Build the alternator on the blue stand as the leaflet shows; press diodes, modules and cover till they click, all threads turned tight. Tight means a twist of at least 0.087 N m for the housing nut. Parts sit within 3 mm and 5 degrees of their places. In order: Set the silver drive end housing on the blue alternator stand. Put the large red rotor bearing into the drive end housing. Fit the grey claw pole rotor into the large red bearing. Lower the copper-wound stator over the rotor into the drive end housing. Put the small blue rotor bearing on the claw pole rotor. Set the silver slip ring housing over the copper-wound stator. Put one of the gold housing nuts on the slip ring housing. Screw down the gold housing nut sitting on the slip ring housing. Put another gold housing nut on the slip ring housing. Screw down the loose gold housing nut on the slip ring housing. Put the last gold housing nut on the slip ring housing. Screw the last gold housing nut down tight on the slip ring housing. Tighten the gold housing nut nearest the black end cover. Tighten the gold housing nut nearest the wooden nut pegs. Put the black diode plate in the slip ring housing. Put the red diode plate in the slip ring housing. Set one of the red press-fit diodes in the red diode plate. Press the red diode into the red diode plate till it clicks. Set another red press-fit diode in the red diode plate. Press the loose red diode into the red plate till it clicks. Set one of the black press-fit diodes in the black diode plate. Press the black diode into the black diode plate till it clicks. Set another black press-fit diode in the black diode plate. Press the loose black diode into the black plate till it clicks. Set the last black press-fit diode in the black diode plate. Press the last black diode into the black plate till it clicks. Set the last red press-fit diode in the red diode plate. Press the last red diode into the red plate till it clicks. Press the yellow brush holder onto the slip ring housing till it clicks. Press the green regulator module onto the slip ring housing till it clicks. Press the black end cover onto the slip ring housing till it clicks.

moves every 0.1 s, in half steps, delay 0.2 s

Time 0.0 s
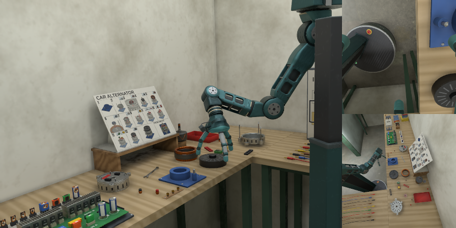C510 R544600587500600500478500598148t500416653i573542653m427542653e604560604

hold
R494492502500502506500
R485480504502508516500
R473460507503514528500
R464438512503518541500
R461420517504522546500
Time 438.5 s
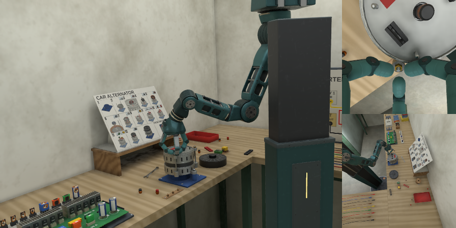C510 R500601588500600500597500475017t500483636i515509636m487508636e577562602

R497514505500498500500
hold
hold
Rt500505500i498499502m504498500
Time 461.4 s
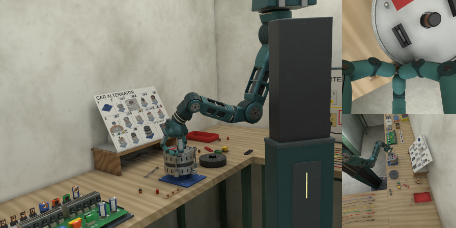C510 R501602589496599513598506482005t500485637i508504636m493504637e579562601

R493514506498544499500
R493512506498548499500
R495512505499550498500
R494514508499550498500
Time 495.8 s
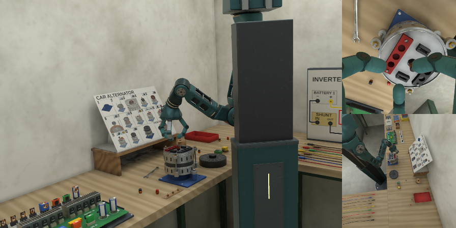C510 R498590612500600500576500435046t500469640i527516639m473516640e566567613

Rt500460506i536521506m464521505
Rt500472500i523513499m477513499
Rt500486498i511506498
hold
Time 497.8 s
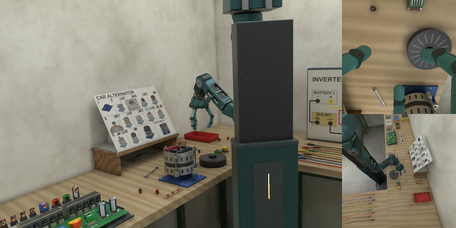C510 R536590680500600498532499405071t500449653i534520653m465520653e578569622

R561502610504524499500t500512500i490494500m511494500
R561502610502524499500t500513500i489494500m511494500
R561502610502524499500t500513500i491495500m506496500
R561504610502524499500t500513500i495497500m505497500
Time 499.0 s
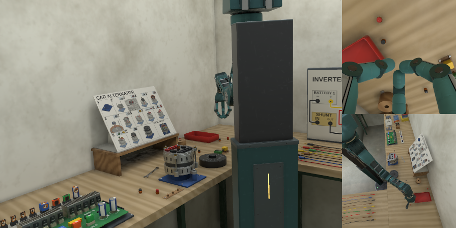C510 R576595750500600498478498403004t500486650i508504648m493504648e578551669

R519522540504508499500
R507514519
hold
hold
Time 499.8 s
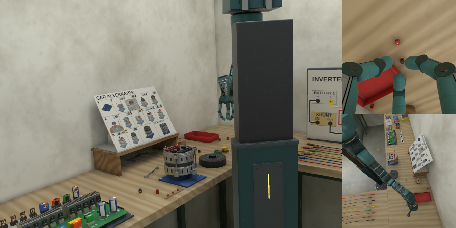C510 R582599760500600500471500404022t500480653i516509652m484509652e580544677

hold
hold
hold
R500504500
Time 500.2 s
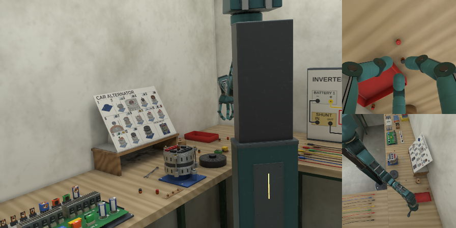C510 R581599760500600500470500405022t500480653i516509652m484509652e580544677

R500516500e500516500
R500534500e500534500
R500546500e500542500
R500550500e500540500
R500544500e500538500
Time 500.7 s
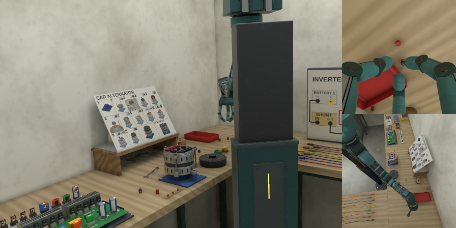C510 R581604760500600500470500405022t500480653i516509652m484509652e580550677

R500538500e500538500
R500536500e501538502
R500532500e500538500
R500520500e500534500
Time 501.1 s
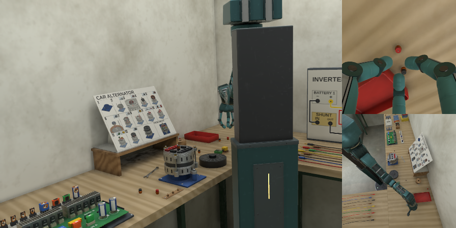C510 R581614760500600500470500405022t500480653i516509652m484509652e580558677

Re500518500
R500500500
hold
hold
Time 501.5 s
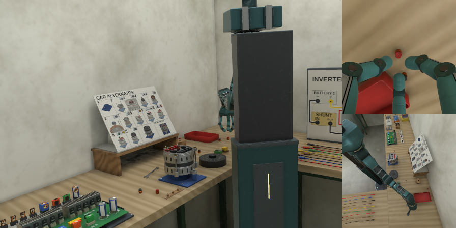C510 R581617760500600500470500405022t500480653i516509652m484509652e580562677

hold
R500522500
R500542500500498500500
R501544502
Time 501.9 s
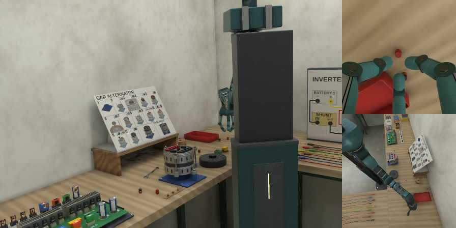C510 R581619760500600500470500405022t500480653i516509652m484509652e580562677

R501536502
R500530500
R499526498
R500516500
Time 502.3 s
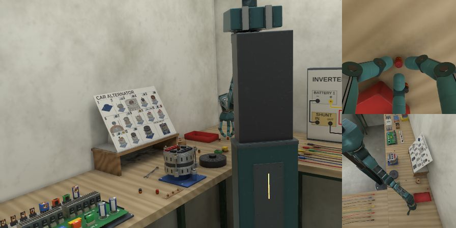C510 R582628760500600500471500404022t500480653i516509652m484509652e580562678

hold
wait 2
Rt500506499i496498500m504498500
hold
Rt500506499m504498500
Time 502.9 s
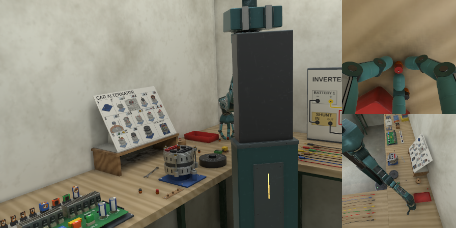C510 R582630760500600500471500404022t500480653i516509652m484509652e580561678

Rt500505500i496498500m504497500
Ri496498500m504498500
Rt500499500i496498500m501500500
Rt500502499i497498498m504498498
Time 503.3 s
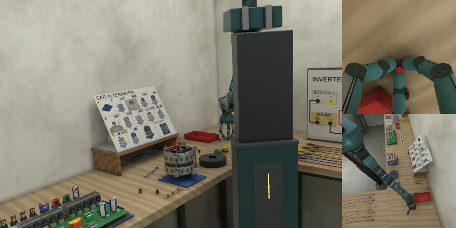C510 R582630760500600500471500404011t500487652i512507652m488507653e580561678

Rt500507496i492496495m509495494
Rt500510495i489494493m513493492
Rt500507496i492495495m510494494
hold
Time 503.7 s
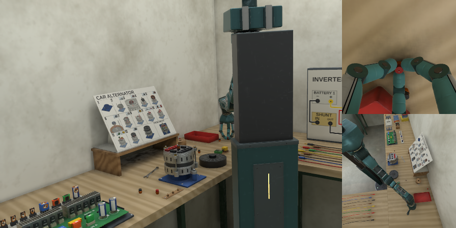C510 R581630760500600500471500404008t500488652i511506652m489506652e580561678

Rm509495495
hold
hold
R500496500
R500492500
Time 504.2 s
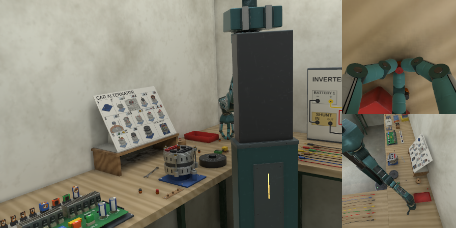C510 R582630760500600500471500404008t500488651i511506652m489506652e580561678

R500488500
R498486499
R493480496498498501500
R482474488498496501500
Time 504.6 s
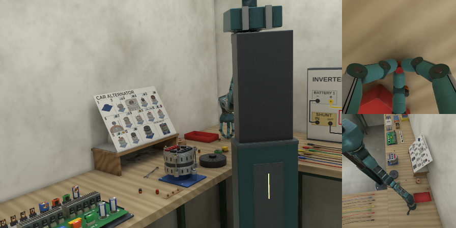C510 R581627760500600500470500404008t500488651i511506652m489506652e580562678

R462468475500490500500
R441464460500482500500
R425462444500478500500
R413464432500474500500t500508496i490494494m510493494
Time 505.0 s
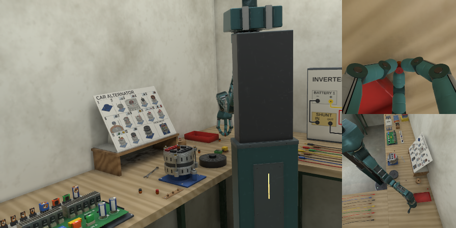C510 R574621755500600500478500402008t500488651i511506652m489506652e577567672

R412468427498472501500t500509496i489493493m512492493
R413470424498472501500t500510496i488493493m512492493
R414470422498472501500i489493493m512492492
R417472417498472501500i489493493m512491492
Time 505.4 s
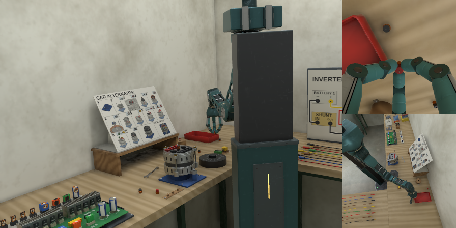C510 R555613739500600500498500400008t500488652i510506651m489506652e571574661

R421474414498472501500t500509495i489493493m512491492
R422474411498472501500i489493493m512491493
R425474408498472501500i489493493m512491493
R427476406498472501500i489493493m512491493
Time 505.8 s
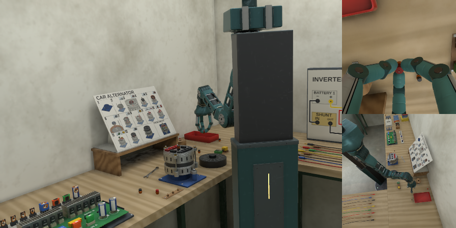C510 R537607721500600500519500402008t500489652i511506651m489506652e567579650

R431478405498472501500i489493493m512491492
R434478402498472501500i489493493m512491492
R438478401498470501500i489493493m512491492
R441478398498470501500i489493493m512491492
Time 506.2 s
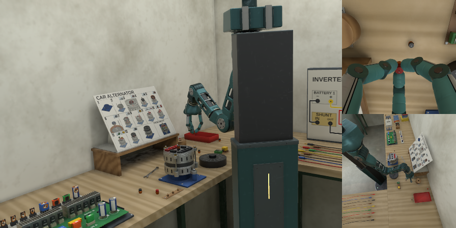C510 R522602699500600500540500408008t500489652i510506651m489506652e563582641

R445478395498470501500i489493493m512491492
R446478394498470501500i489493493m512491492
R450480393498470501500i489493493m512491492
R454480392498470501500i489493493m512491492
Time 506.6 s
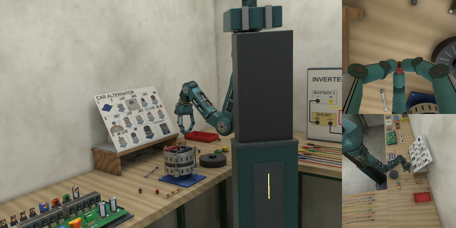C510 R510597677500600500560500420008t500489652i510506651m489506652e561583633

R457480389498470501500i489493493m512491492
R459482387498470501500i489493493m512491492
R463482386498468501500i489493493m512491492
R469484384498468501500i489493493m512491492
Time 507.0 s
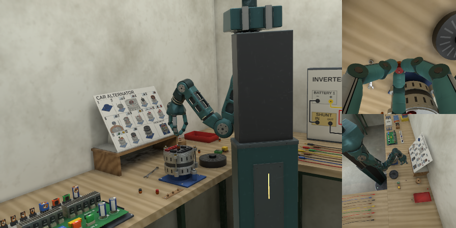C510 R501593652500600501576500435008t500489652i510506651m489506652e558583626

R473486385498466501500i489493493m512491492
R475488385498466501500i489493493m512491492
R478492390498468501500i489493493m512491492
R485500400498470501500i489493493m512491492
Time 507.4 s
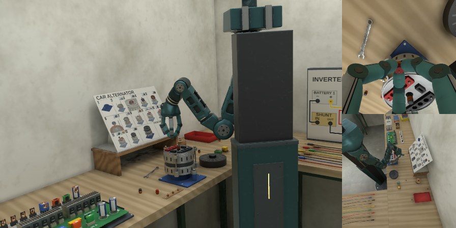C510 R496590627500600501590500456008t500489652i511506651m489506652e554582618

R491510428498478501500i489493493m512491492
R494516456498486501500i489493493m512491493
R499512480i489493493m512491493
Ri489493493m512491492
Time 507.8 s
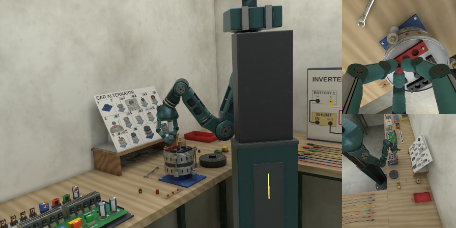C510 R493591611500600500596500472008t500489652i510506651m489506652e554582612

Ri489493493m512491492
Ri489493493m512491492
Ri489493493m512491492
R499508502496500499500i489492493m512491492
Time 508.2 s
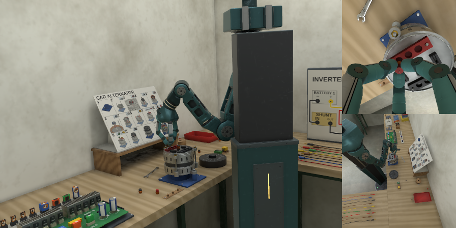C510 R493592610500600500596500473008t500489652i510506651m489506652e555583612

R499514504494500500500i489492494m512491493
R499514504i489492494m511491493
R501512502t500510495i489492494m511491493
Ri489492493m512490492
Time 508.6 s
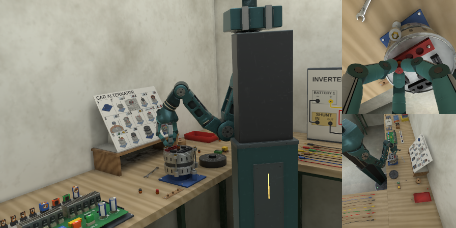C510 R493594610500600497596499473008t500489652i511506652m489506652e556583613

Ri489492493m512490492
Ri489492493m512490492
Ri489492493m511490492
Rt500507497i492494495m509493495
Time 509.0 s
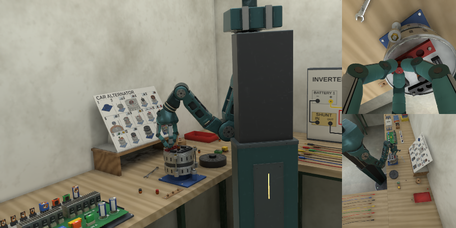C510 R493595610500600497596499473008t500489652i510506652m489506652e557583613

Rt500502499i497498499m503497499
R499498498t500499500i501500500m499500500
Rt500499500i501501500m499501500
R500500500t500498499i502501499m499501499
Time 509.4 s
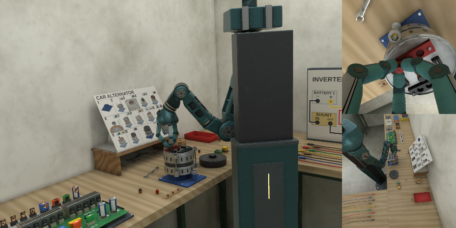C510 R493595610500600497596499473010t500488652i511506652m488507653e557583613

Rt500498500i502501500m498501500
R501498502t500498500i502501500m498501500
R500490500
R500480500
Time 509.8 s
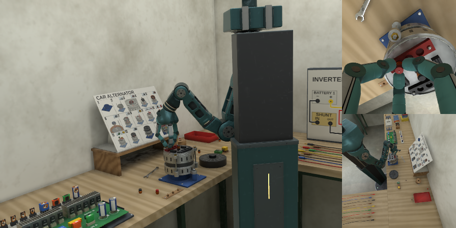C510 R493594610500600497596499473014t500485652i513508652m486508652e557583613

R500474500t500499500
R500474500t500498500
R500482500i501500500
hold
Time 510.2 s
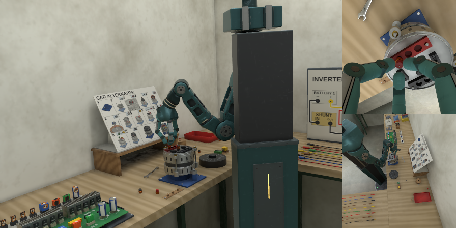C510 R493590610500600497596499473016t500484652i514508652m486508653e553582613

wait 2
R500502500t500504501i497498501m504497500
R500502500502500499500
R500502500t500504500i496498500m505497500
R499502498504500499500t500506500i495497500m505497500
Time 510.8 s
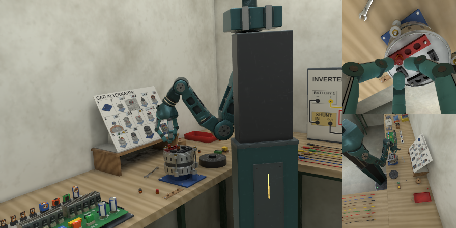C510 R493589610500600497596499473015t500484653i514508653m487508653e552582613

R501504498t500506500i495497500m505497500
R502504499502500501500t500505500i495497500m505497500
R502506499t500506500i495497500m505497500
R500508500t500506497i492496496m508496496
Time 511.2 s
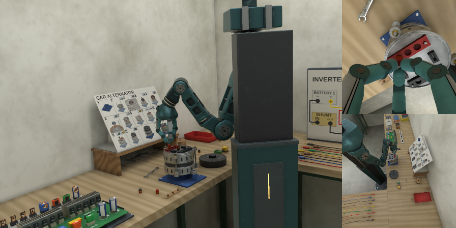C510 R493590610501600499596499473002t500491653i509505653m492504653e553582612

R500510500t500506497i494496496m507496496
R500510500t500506497i493496496m507496496
R500512500
R500516500
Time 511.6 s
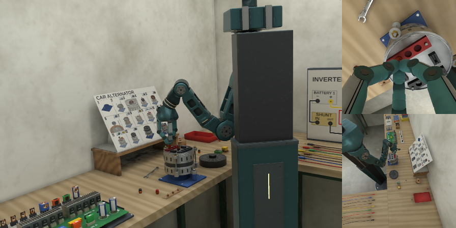C510 R493591610500600500596500473000t500492653i507504653m494504653e554582612

R501520502t500512494i485492491m515491491
R499528502t500526482i468482473m532482472
R499532502t500538469i457475451m543475450
R497534503t500538467i456474447m545474446
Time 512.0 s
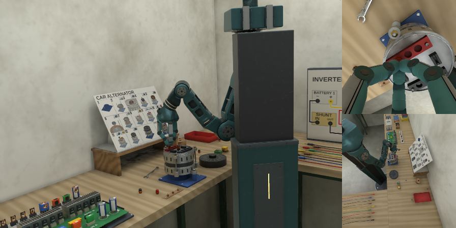C510 R494593610499600500596501473000t500493653i507504653m493504653e556583613

hold
R494502502500500500500
hold
hold
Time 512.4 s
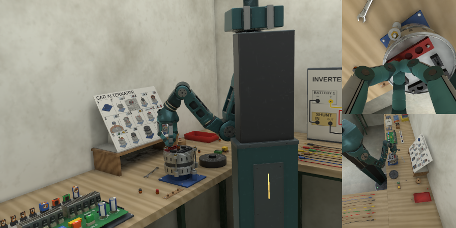C510 R493593610498600499596501473000t500495652i507504653m494504653e556583613

hold
hold
hold
Rt500532474i461477457m540477456
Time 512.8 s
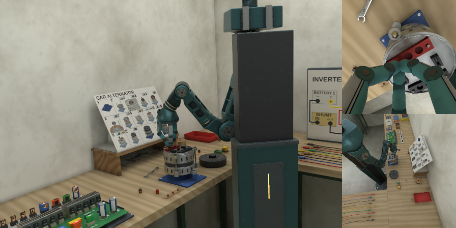C510 R493593610499600499596501473000t500495652i507504653m494504653e556583613

Rt500513489i479488482m521488482
Rt500493499i502501497m498501497
Rt500488501i508505500m491505500
Ri510506500m490506500
Ri508504502
